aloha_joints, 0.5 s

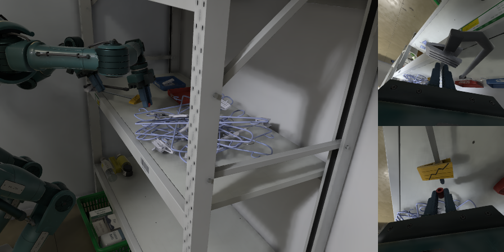R joints 94 61 -99 105 -103 91 -59, 464 -352 48, 7 -24 -97, 97 23 2, 16. L joints 42 3 -46 104 48 -90 -11, 419 -113 54, 14 -60 -79, 97 22 0, 7. Torso joints 244. Base. Camera -322 -1239 507, 69 59 -42, 67 -75 5
[0.739, 0.045, -0.811, 1.816, 0.839, -1.571, -0.184, 0.06, 1.648, 1.068, -1.731, 1.825, -1.789, 1.586, -1.037, 0.14, 0.244, 0.000, 0.000, 0.000]

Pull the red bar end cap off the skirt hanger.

[0.739, 0.045, -0.811, 1.816, 0.839, -1.571, -0.184, 0.00, 1.626, 1.208, -1.793, 2.021, -1.850, 1.540, -0.962, 0.00, 0.244, 0.000, 0.000, 0.000]
